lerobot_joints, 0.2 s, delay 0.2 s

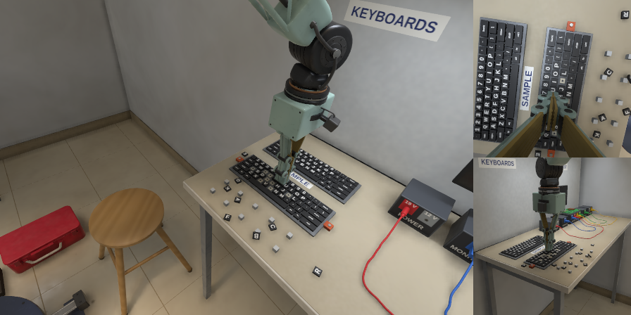R joints 24 64 64 0 52 66, 946 -405 39, 0 0 -100, -100 0 0, 0. Torso joints 210. Base. Camera 506 -639 495, 56 52 -65, 73 -68 8
{"j1.pos": 23.8, "j2.pos": 64.0, "j3.pos": 64.2, "j4.pos": -0.1, "j5.pos": 51.7, "j6.pos": 66.0, "grip.pos": 0, "t1.pos": 210.3, "forward.pos": 0.0, "left.pos": 0.0, "turn_left.pos": 0.0}

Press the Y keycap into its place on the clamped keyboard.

{"j1.pos": 23.8, "j2.pos": 65.8, "j3.pos": 63.6, "j4.pos": -0.1, "j5.pos": 50.7, "j6.pos": 66.0, "grip.pos": 0, "t1.pos": 210.1, "forward.pos": 0.0, "left.pos": 0.0, "turn_left.pos": 0.0}
